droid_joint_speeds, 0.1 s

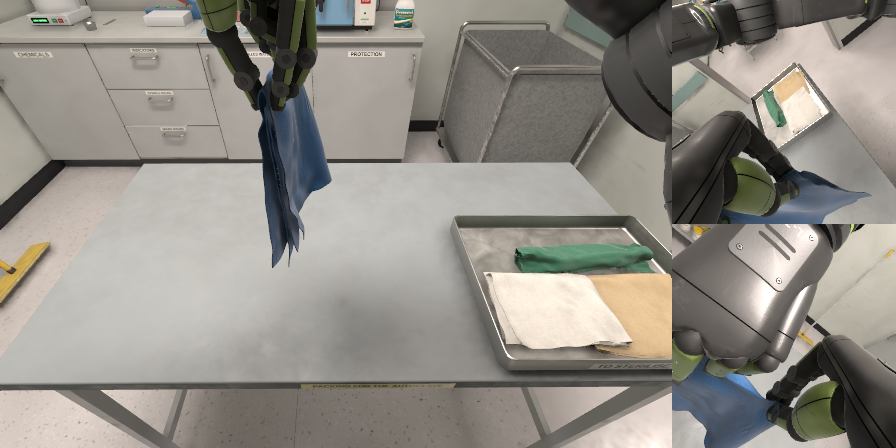R joints 118 6 -77 50 126 -88 -34, 484 59 1234, 1 2 -100, 0 100 2, 0, tips 15 35 125, 23 49 125, 7 51 127, -10 43 56, -22 42 51. L joints 111 31 -61 89 124 -92 -15, 380 56 1229, 0 -1 -100, 0 100 -1, 0, tips 13 -36 125, 17 -51 125, 6 -50 126, -10 -43 56, -22 -42 51. Torso joints 370. Base. Head 0 44. Camera 105 1 1342, 72 0 -70, 0 -100 0

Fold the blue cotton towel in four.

[0.00, 0.00, 0.00, 0.00, 0.00, 0.00, 0.00, 1.00, 0.000, 0.000, 0.000, 0.000, 0.000, 0.000, 0.000, 0.000, 0.000, 0.000, 0.000, 0.000, 0.000, 0.000, 0.000, 0.00, -0.01, 0.00, -0.02, 0.00, 0.00, -0.01, 1.00, 0.000, 0.000, 0.000, 0.000, 0.000, 0.000, 0.000, 0.000, 0.000, 0.000, 0.000, 0.000, 0.000, 0.000, 0.000, 0.000, 0.000, 0.000, 0.00, 0.00, 0.00]
